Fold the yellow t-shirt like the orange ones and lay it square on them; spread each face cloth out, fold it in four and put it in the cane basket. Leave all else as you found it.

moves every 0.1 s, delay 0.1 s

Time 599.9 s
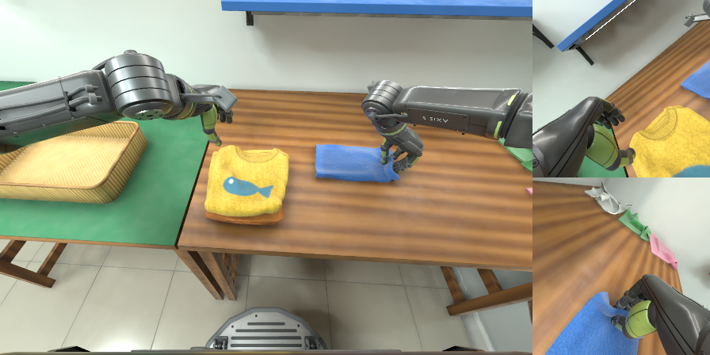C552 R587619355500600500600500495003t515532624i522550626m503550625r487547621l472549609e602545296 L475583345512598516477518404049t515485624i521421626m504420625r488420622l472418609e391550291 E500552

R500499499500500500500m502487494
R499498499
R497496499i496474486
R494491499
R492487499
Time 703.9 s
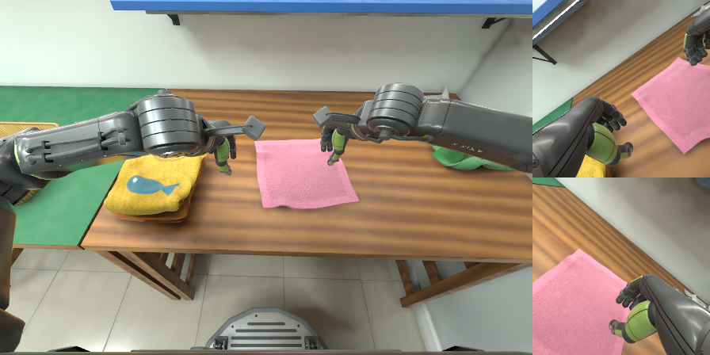C552 R539602344492600498491501600030t515524625i521569625m504570625r488570622l472572609e614555284 L481595331510599504496504400030t515476624i521431626m504431626r488430622l473428609e400564297 E500552

R516501483500498501500 L527516498
R513505484500497501500 L525517497499500500500
R511512484500495501500 L523519495e522509508
R510518485500494500500 L522520493499500500500e521509507
R508520487500494500500 L519520492499500500500e519510505
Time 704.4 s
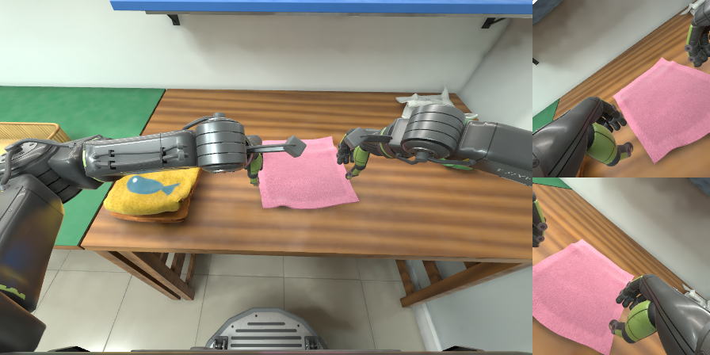C552 R548605335490599499485500599030t515524625i521569625m504570625r488570622l472572609e623556272 L495605330510599502496502400030t515476624i521431626m504431626r488430622l473428609e413570303 E500552

R506519489499495501500 L515518492
R503514492500496501500 L511513494499500499500
R501510494 L507509496
R500504496500499500500 L502504497
hold
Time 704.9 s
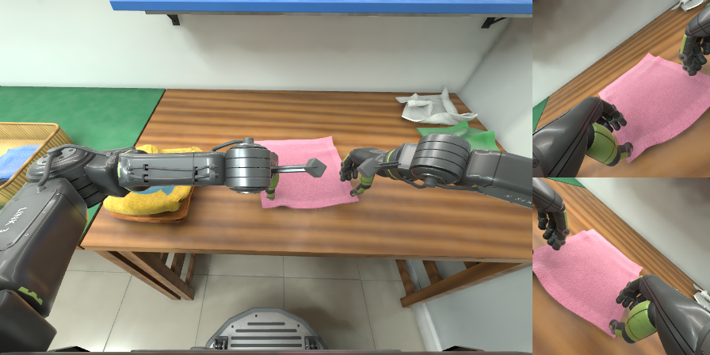C552 R551614330489599498477500597030t515524625i521569625m504570625r488570622l472572609e626558265 L503613327510599500496500400030t515476624i521431626m504431626r488430622l473428609e420575305 E500552

hold
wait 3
R498499500
R497499499 L498498499
hold
hold
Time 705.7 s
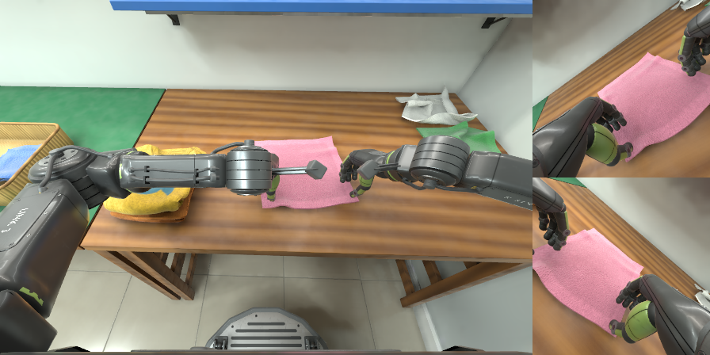C552 R551615330489599498477500597030t515524625i521569625m504570625r488570622l472572609e626559265 L503614327510599500496500400030t515476624i521431626m504431626r488430622l473428609e420575304 E500552

hold
L499500499
R499502500 L499503499
R498505500 L499506499
R498507499 L500508499
R498508499 L500509498
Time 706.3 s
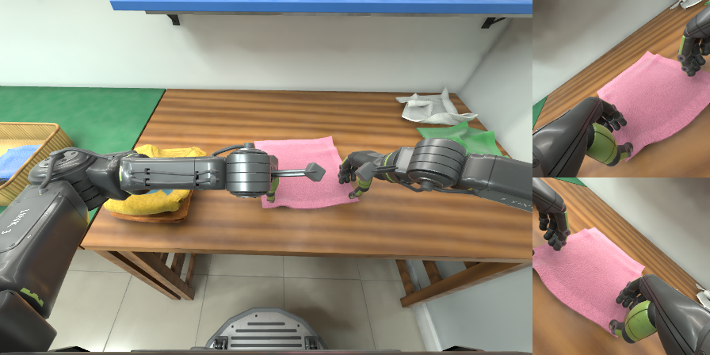C552 R550616330489599498477500597030t515524625i521569625m504570625r488570622l472572609e626559266 L503616327510599500496500400030t515476624i521431626m504431626r488430622l473428609e420576304 E500552

R498508499 L500509498
R498507499 L499508499500500500500
R498506499 L499506499
R498506499m500500501 L499505498
R499505499
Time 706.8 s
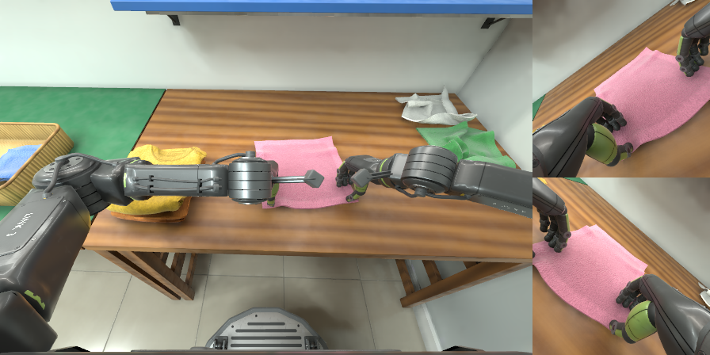C552 R550620330489599498477499597030t515524625i521569625m504569624r488570621l472572609e625561267 L503619327510599500496501400030t515476624i521431626m504431625r488430622l473428609e420579304 E500552

R499504499 L499503499
R499503499
Lr499501500
Rm500501501 Lt501500500i500500499
L499502498m500499500
Rt501501499m500502501 Lm500499501
L499502499
